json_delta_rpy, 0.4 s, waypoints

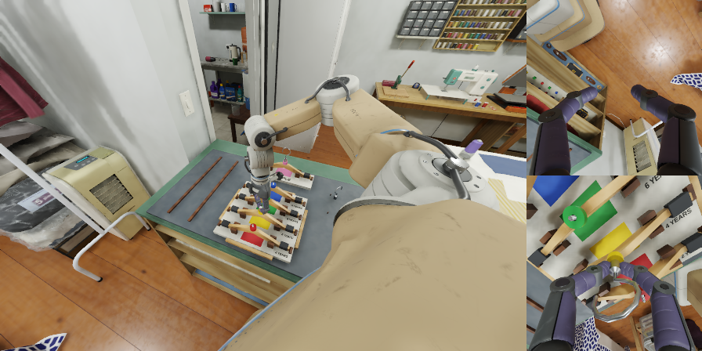R 341 -353 116, 0 0 -100, -94 34 0, 6, tips 0 -10 145, 0 12 146. L 375 249 228, -1 0 -100, 39 92 0, 41, tips 0 29 146, 0 -29 146. Base. Head -48 43. Camera 72 -62 648, 49 -55 -68, -75 -67 0

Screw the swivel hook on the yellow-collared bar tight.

{"right": {"position": {"x": -1.0, "y": 0.5, "z": 0.0}, "rotation": {"roll": 0.0, "pitch": -0.2, "yaw": -52.2}, "grip": 0.00, "thumb": {"thumb_x": 0.0, "thumb_y": 30.7, "thumb_z": -20.1}, "index": {"index_x": 0.0, "index_y": -43.8, "index_z": -32.3}}, "left": {"position": {"x": -0.1, "y": -0.5, "z": 0.0}, "rotation": {"roll": -0.3, "pitch": 0.1, "yaw": 0.0}, "index": {"index_x": 0.0, "index_y": -0.6, "index_z": -0.1}}, "base": {"forward": -0.1, "left": 0.1, "turn_left": 0.0}}
